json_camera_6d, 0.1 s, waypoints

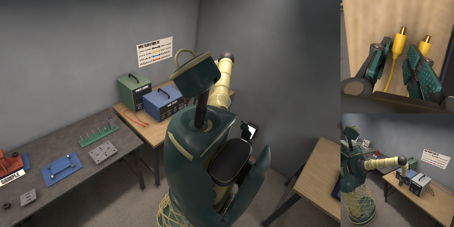R 120 33 1675, -16 81 56, -51 -56 66, 32. Base. Camera 1124, 1 -77 -64
{"arm": {"position": [0.120, 0.033, 1.675], "rotation": [-0.848, 0.182, -0.498, -0.507, -0.556, 0.659], "gripper": 0.032}, "base": [0.000, 0.000, 0.000]}

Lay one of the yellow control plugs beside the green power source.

{"arm": {"position": [0.120, 0.037, 1.678], "rotation": [-0.854, 0.184, -0.486, -0.498, -0.557, 0.664], "gripper": 0.033}, "base": [0.000, 0.000, 0.000]}
